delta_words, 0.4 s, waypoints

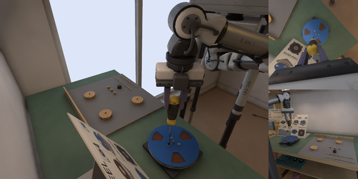R 110 287 359, 1 100 1, 100 -1 -6, 31. Camera 520, -1 55 84, 100 1 0

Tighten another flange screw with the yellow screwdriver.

R left 1 up 4 cw 12 close 9
